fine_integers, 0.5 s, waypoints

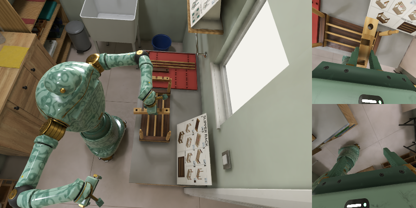R 404 -424 309, 0 0 -100, 0 -100 0, 110. L 543 93 303, 23 10 -97, 36 -93 -1, 29. Base. Camera 660 -317 1297, -12 41 -90, 94 35 3
40412,-42426,30940,-31396,-10,51,11000,54288,9274,30281,-30135,-5535,-3832,2944,0,0,0

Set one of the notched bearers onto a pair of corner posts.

40353,-42370,30980,-31401,-10,33,11000,58674,3539,29285,-30388,-4752,-3975,24,0,-7,-3
